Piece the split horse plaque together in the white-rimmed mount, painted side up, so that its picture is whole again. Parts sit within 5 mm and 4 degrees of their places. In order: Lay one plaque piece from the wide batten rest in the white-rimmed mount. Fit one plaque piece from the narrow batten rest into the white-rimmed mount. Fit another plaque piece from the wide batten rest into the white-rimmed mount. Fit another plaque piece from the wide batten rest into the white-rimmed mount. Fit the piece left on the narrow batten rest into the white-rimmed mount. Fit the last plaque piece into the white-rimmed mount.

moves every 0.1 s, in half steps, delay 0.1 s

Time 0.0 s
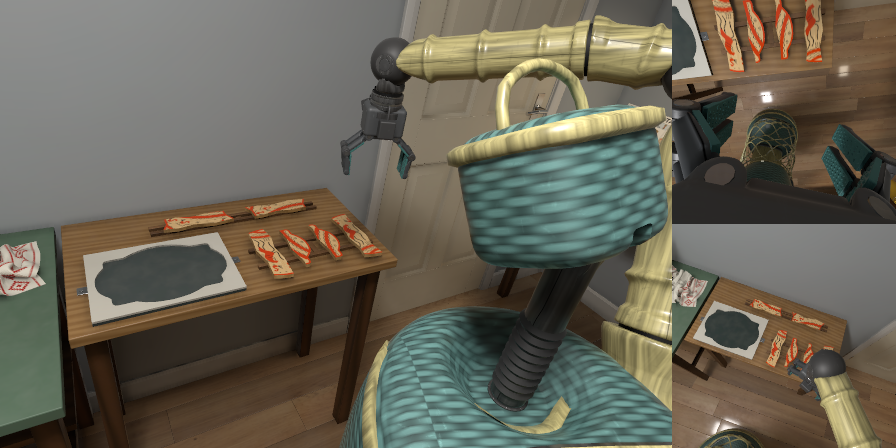C531 R535601477500600500599500511112e635519415

hold
B501500505
B503500516
B506500532
R496502500 B509500547
R494502500 B511501558
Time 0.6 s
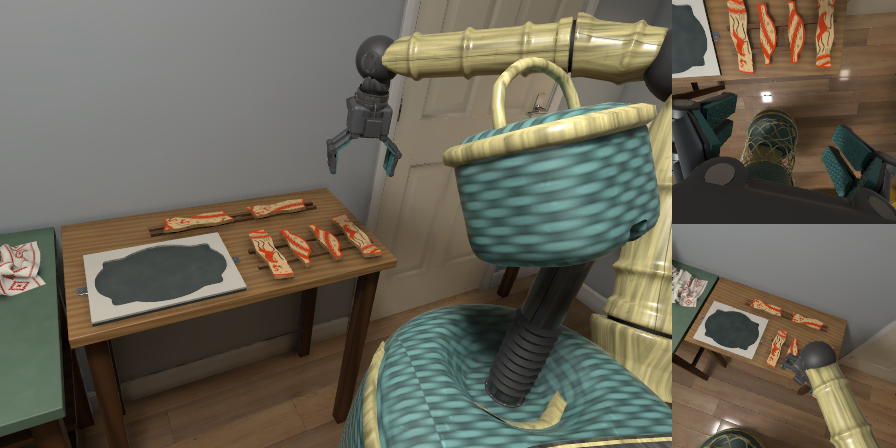C531 R525601476500600500598500517112e631519420

B513501566
B514501569
B513501568
B512501564
R500498498 B511501555
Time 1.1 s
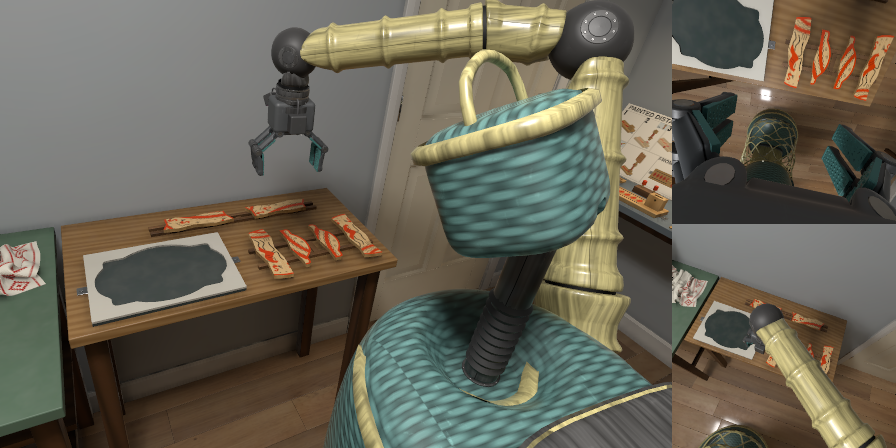C531 R486602469501600500591500541112e603519440

B509500544
B506500530
R504498500 B503500515
hold
R504498500
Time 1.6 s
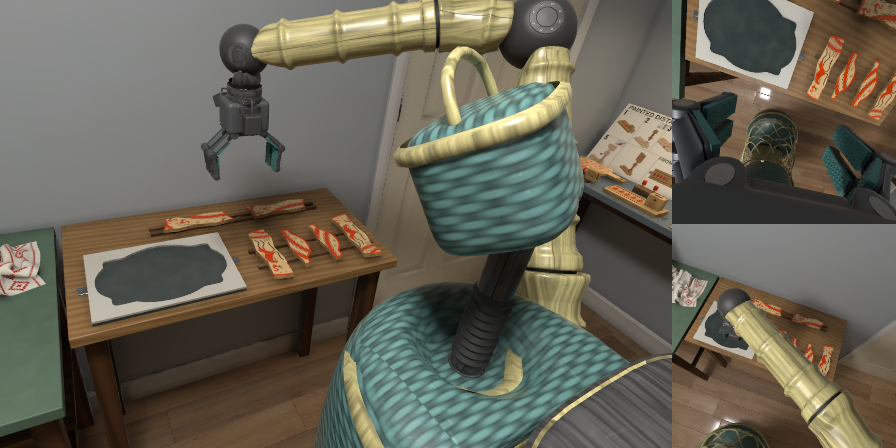C531 R469601461501600500585499552112e585519448

hold
hold
R504508506
R512520518500502500493
R521538535500504500500
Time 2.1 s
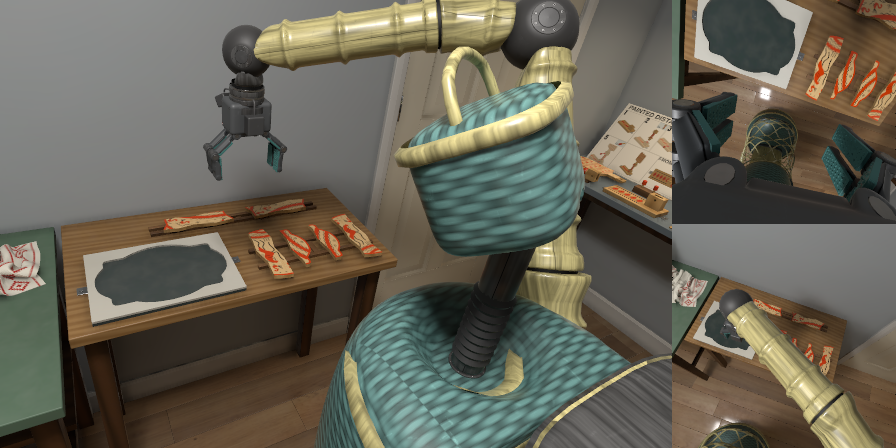C531 R470603463500600500586500552112e586519448

R529552549500504500479
R537566561500506500500e523524537
R542576571500508500477e525528543
R544588573500508500500e521530543
R542594573502508500487e517532542
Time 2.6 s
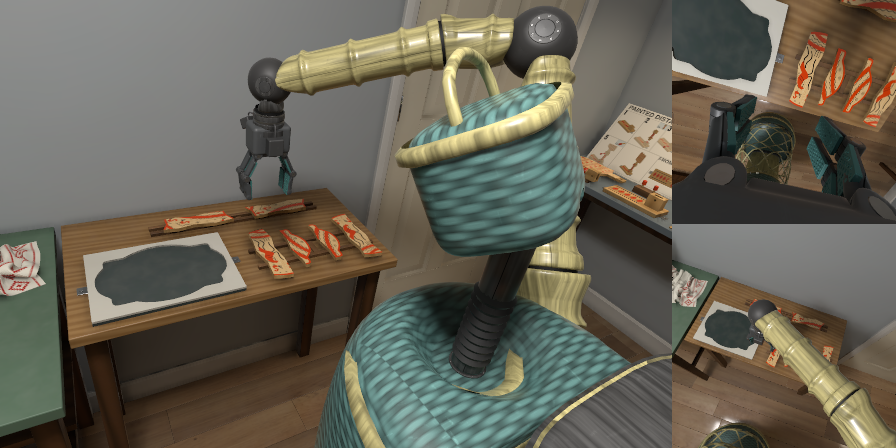C531 R478617476500600499588500547078e591525456

R542598571502506500500e513534544
R544600573502506500500e513536544
R544600571502508500500e509538542
R542594569500508500500e509540540
R539588563500506500500e505538538
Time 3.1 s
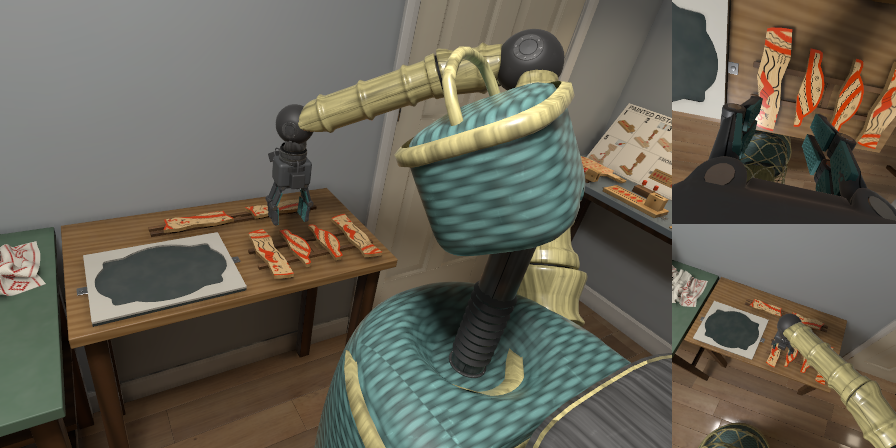C531 R491647498500600500591500541065e595535469

R533582555502504500500e501534534
R523568539502504500500e497528526
R513556522e492522520
R506540510e490514512
R502524502e492508506
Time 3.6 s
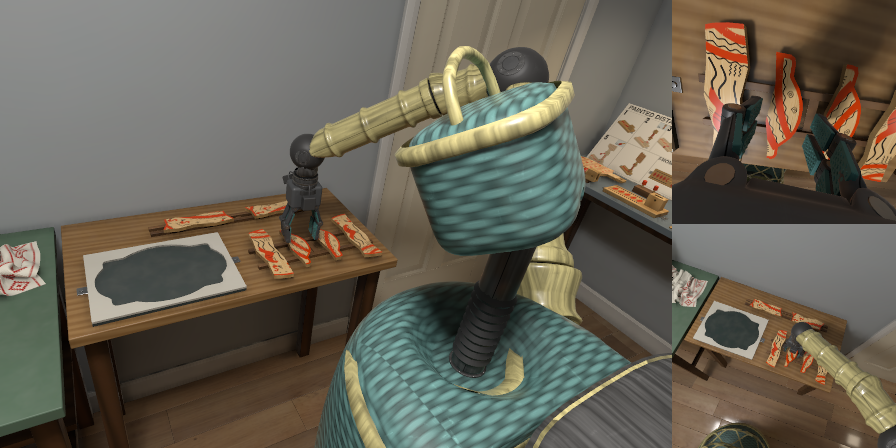C531 R498667509500600499593500537065e595544478

R498510498
R498502498
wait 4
R498498500
hold
hold
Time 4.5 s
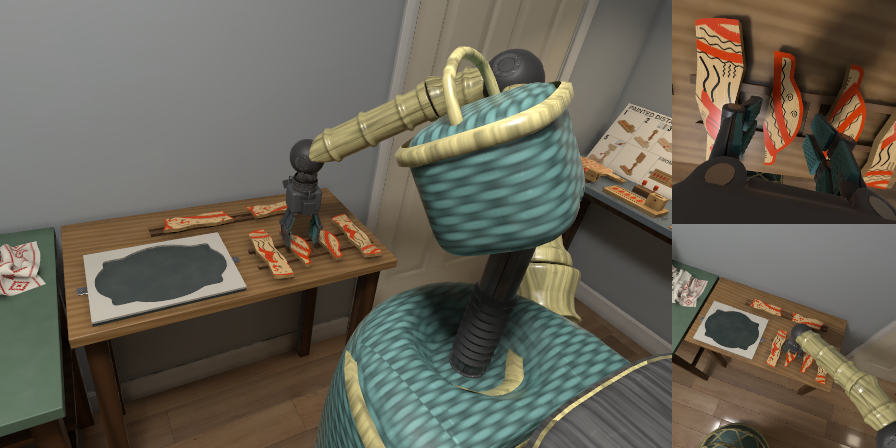C531 R498669509500600500593500537065e594545479

hold
R500512498
R502522496
R502522496
R500516498
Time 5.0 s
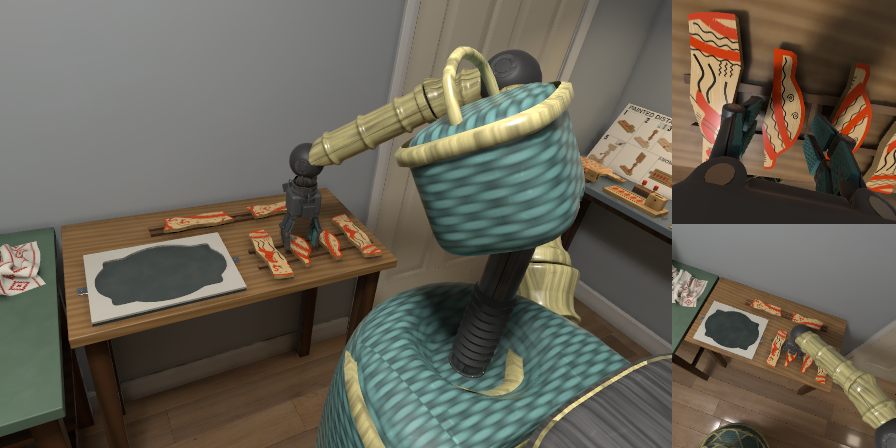C531 R498672509500600500593500537065e593546479

hold
R500502500
R500500500500502500482
hold
hold
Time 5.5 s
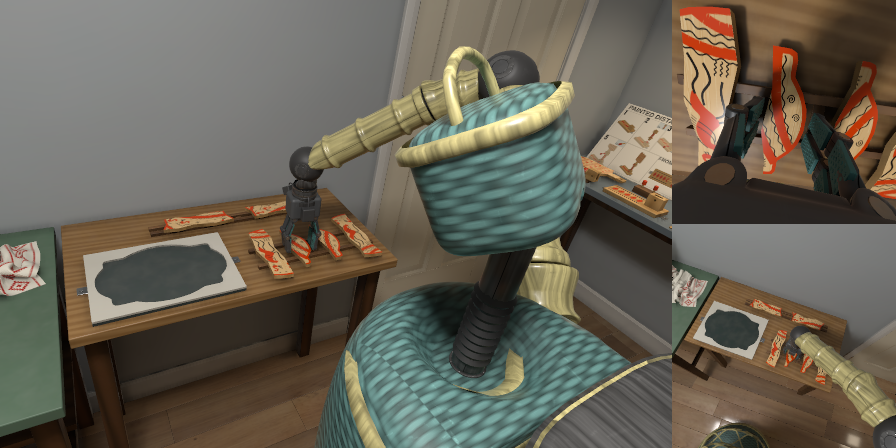C531 R498674509500600500593500537052e592546480

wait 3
R500490500
R498478500
R492466496e510490492
R482460490e502488490
R458466479e476488487
